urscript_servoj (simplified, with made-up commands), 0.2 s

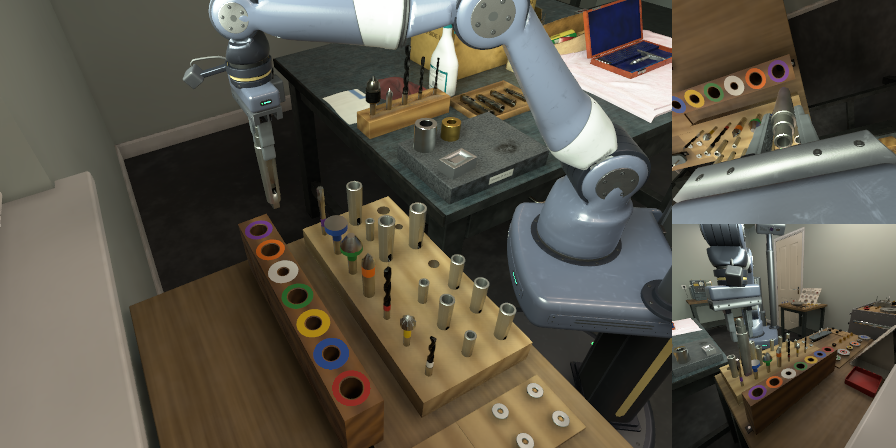R joints -7 46 37 0 97 -28, 636 76 1078, 1 0 -100, 58 -81 0, 32. Torso joints 460. Base. Camera 387 722 1506, 15 -73 -67, -99 -15 -6
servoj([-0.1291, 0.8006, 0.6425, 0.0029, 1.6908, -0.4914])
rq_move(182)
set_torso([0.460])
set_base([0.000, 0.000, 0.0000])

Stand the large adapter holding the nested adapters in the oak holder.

servoj([-0.1547, 0.9119, 0.4941, 0.0038, 1.7226, -0.4665])
rq_move(207)
